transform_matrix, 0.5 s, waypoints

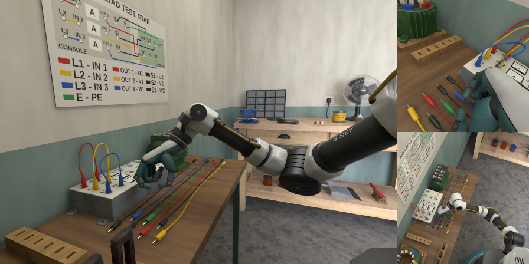R 528 -315 70, -11 39 -92, 97 26 0, 8, tips 17 31 106, 18 64 108, 6 43 74, -10 41 66, -22 39 59. Base. Camera 291 123 306, 25 -95 -17, -97 -25 -2
matrix: -0.234 0.967 -0.105 0.528 0.885 0.257 0.389 -0.315 0.403 -0.002 -0.915 0.070; gripper: 0.008; thumb: 0.017 0.031 0.106; index: 0.018 0.064 0.108; middle: 0.006 0.043 0.074; ring: -0.010 0.041 0.066; little: -0.022 0.039 0.059
base: 0.000 0.000 0.000

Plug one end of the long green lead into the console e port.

matrix: -0.234 0.967 -0.105 0.528 0.885 0.257 0.389 -0.313 0.402 -0.002 -0.915 0.047; index: 0.017 0.064 0.108; middle: 0.007 0.043 0.075; ring: -0.010 0.041 0.065; little: -0.021 0.039 0.059
